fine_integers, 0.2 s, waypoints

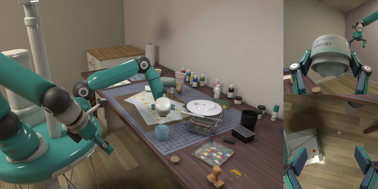R 452 -75 992, 11 50 -86, 98 -21 0, 95. L 454 331 958, 39 -77 50, -88 -47 -4, 74. Camera 910 -496 1443, -52 75 -41, 82 57 -1
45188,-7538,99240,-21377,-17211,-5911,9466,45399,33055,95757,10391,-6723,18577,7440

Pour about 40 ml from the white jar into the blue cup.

45186,-7548,99240,-21377,-17212,-5914,9467,45571,33102,95729,10590,-6364,18380,6472
